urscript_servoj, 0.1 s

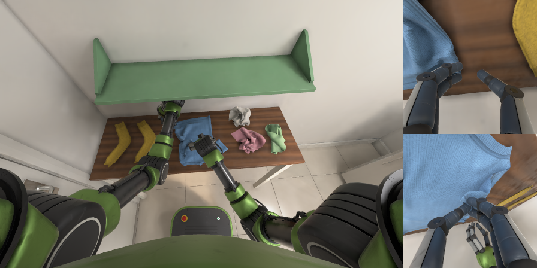R joints -34 -2 110 -24 -78 -80, 489 52 861, 28 54 -79, -62 73 28, 0, tips 0 -6 146, 12 4 147, -12 3 147. L joints -10 27 74 -42 -96 -94, 650 200 856, 8 1 -100, 14 99 2, 26, tips 0 22 145, 12 -21 146, -12 -21 146. Torso joints 621. Base. Camera 103 0 1612, 52 0 -85, 0 -100 0
servoj([-0.5959, -0.0325, 1.9213, -0.4116, -1.3612, -1.3999]) # right
rq_move(255) # right
set_thumb([0.000, -0.006, 0.146]) # right
set_index([0.012, 0.004, 0.147]) # right
set_middle([-0.012, 0.003, 0.147]) # right
servoj([-0.1710, 0.4769, 1.2951, -0.7276, -1.6836, -1.6322]) # left
rq_move(202) # left
set_thumb([0.000, 0.022, 0.145]) # left
set_index([0.012, -0.021, 0.146]) # left
set_middle([-0.012, -0.021, 0.146]) # left
set_torso([0.621])
set_base([0.000, 0.000, 0.0000])

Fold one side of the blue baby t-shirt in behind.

servoj([-0.5957, -0.0332, 1.9221, -0.4106, -1.3607, -1.4001]) # right
rq_move(254) # right
set_thumb([0.000, 0.018, 0.132]) # right
set_index([0.012, -0.016, 0.136]) # right
set_middle([-0.012, -0.017, 0.136]) # right
servoj([-0.1950, 0.5574, 1.1524, -0.7173, -1.6948, -1.5499]) # left
set_middle([-0.012, -0.022, 0.146]) # left
